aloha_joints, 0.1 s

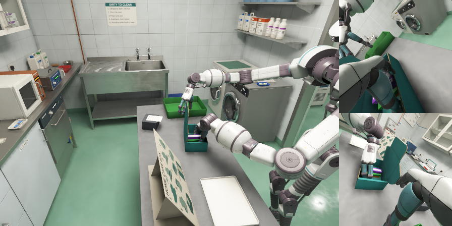R joints 64 41 -52 71 94 -62 -49, 806 -239 132, 6 12 -99, 45 88 14, 119, tips 22 -14 152, 30 129 154, 6 130 155. L joints 58 27 -62 84 70 -56 -47, 714 -27 23, 24 1 -97, -7 100 -1, 100, tips 21 2 154, 31 -122 154, 6 -116 154. Torso joints 562. Base. Camera 823 1062 843, 7 -87 -50, -100 -9 1
[1.010, 0.463, -1.079, 1.475, 1.216, -0.973, -0.820, 0.84, 0.021, 0.002, 0.154, 0.031, -0.122, 0.154, 0.006, -0.116, 0.154, 1.120, 0.715, -0.904, 1.241, 1.646, -1.086, -0.858, 1.00, 0.022, -0.014, 0.152, 0.030, 0.129, 0.154, 0.006, 0.130, 0.155, 0.562, 0.000, 0.000, 0.000]

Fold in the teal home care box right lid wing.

[1.006, 0.461, -1.083, 1.457, 1.211, -0.966, -0.831, 0.72, 0.022, -0.005, 0.154, 0.030, -0.115, 0.155, 0.006, -0.114, 0.154, 1.088, 0.747, -0.889, 1.316, 1.664, -1.094, -0.878, 1.00, 0.022, -0.014, 0.152, 0.030, 0.129, 0.154, 0.006, 0.130, 0.155, 0.561, 0.000, 0.000, 0.000]
